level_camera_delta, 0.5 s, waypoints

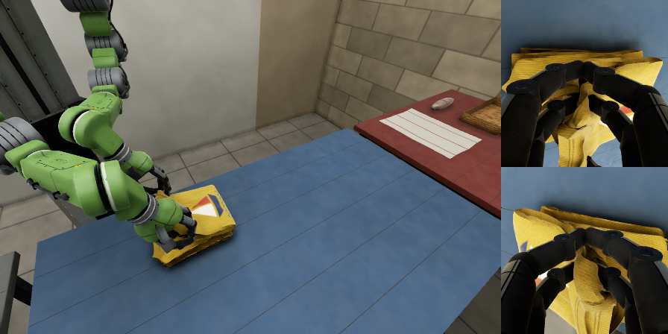R -148 501 304, 31 92 24, -74 40 -55, 0, tips 18 -3 147, 18 6 147, -18 8 147, -18 -10 148. L -251 502 444, 38 92 10, 74 -37 56, 0, tips 18 3 146, 18 -6 148, -18 -9 148, -18 8 148. Base. Camera 612, 2 67 74, 100 -2 0

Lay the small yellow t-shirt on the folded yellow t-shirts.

R483537486500500500500t500529481i500457467m500458469r500545467 L482536486499500501500t500472480i500543467m500544467r500455465 B500500500
